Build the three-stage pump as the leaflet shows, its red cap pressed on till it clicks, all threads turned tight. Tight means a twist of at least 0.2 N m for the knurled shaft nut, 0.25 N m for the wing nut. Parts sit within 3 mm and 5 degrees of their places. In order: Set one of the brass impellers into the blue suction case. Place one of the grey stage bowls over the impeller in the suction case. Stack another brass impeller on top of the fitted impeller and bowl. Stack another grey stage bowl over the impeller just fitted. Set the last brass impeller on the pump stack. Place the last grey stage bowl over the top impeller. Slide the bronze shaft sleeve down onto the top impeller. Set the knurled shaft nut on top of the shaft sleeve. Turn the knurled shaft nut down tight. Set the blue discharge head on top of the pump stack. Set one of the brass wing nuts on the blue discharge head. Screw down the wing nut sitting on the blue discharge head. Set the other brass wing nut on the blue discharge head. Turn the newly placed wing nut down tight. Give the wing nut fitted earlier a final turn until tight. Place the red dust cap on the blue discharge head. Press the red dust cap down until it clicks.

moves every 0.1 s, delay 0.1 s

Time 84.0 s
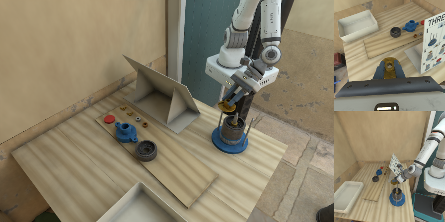C542 R558637415437571467454500589026e593529501

R542504511500481500500
R529503508500484500500
R517501504500488500500
R507500501501493499500
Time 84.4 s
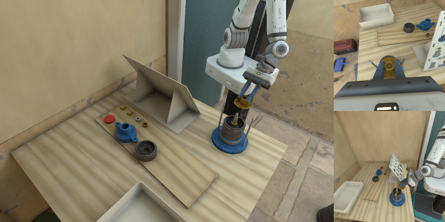C542 R575638420447570452433500574026e597526509

hold
hold
hold
R500500500499500501500
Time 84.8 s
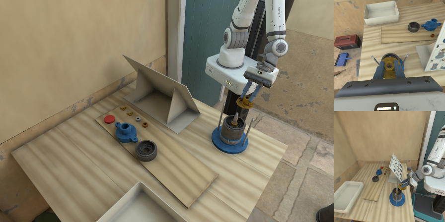C542 R577638420451571450428500569026e597526511

hold
hold
hold
R491499492
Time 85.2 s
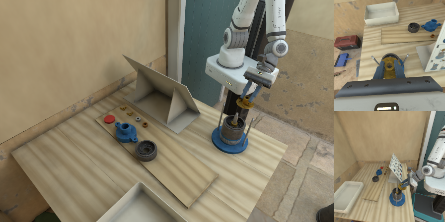C542 R577638420451571449428500569026e597526511

R482500483
R477506478
R480512480
R488517488
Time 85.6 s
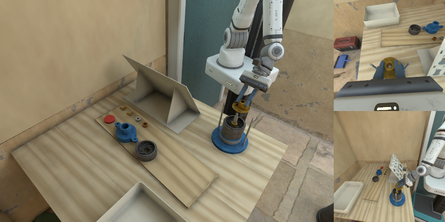C542 R570640414451571449428500569026e595527506

R495519495
R499520500
R500518501
R501519501
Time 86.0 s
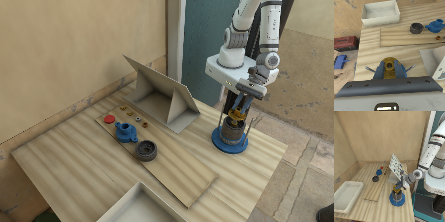C542 R568648412451571449428500569026e594530498

R501520501
R501520500
R500519500
R500514500
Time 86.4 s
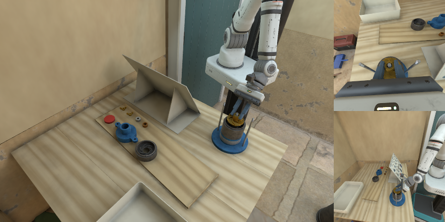C542 R568656412451571449428500569026e594534492

R500511499
R500505499
hold
hold
